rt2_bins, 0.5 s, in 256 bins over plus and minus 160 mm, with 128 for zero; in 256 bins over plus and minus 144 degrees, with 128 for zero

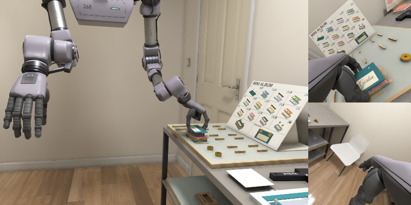R 607 -172 991, 0 0 -100, 100 0 0, 96, tips 15 -12 123, 26 105 124, 5 106 125, -16 106 122, -40 102 103. L 231 424 873, 0 1 -100, -1 -100 -1, 56, tips 14 -10 125, 24 -82 126, 5 -82 125, -12 -43 58, -28 -39 53. Base. Camera 1258 -31 1154, -96 23 -15, 23 97 3

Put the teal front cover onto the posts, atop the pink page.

0 128 128 128 128 128 128 0 128 128 128 128 128 128 128 128 128 128 128 128 128 128 128 128 128 121 128 128 128 145 128 128 128 128 128 128 128 128 128 128 128 128 128 128 128 128 128 128
